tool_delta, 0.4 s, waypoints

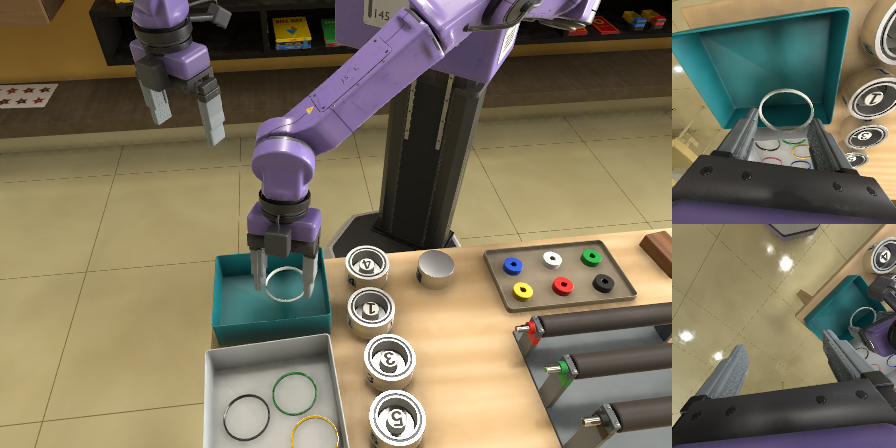R -215 415 602, 0 100 0, 87 0 -50, 94. L -72 588 442, -5 96 -26, 98 0 -18, 64. Camera 687, 1 72 69, 100 -1 0

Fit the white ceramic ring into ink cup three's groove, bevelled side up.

R500501500500500500500 L447633514500501500489
